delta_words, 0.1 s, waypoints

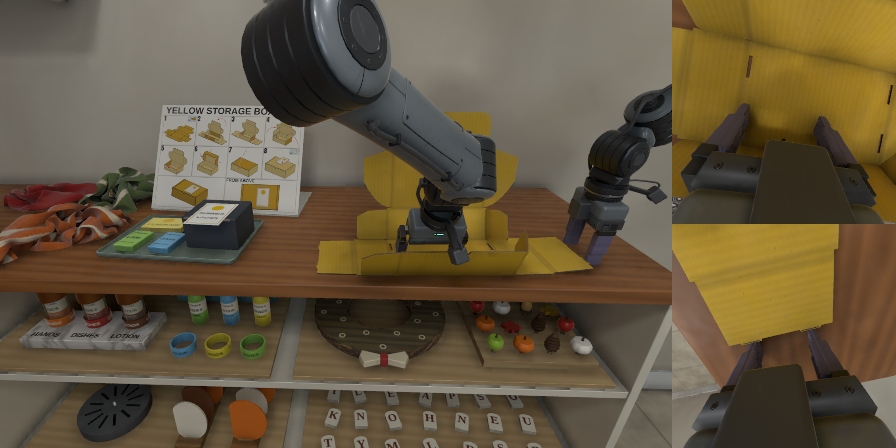R 511 365 671, 2 99 11, 2 -11 99, 66. L 178 363 643, 0 88 47, 100 0 0, 94. Base. Camera 383, 0 41 91, 100 1 0

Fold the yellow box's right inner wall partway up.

R left 5 up 9 away 1 cw 2 tipleft 3 open 1 L down 10 away 3 tipaway 0 open 1 B500500500
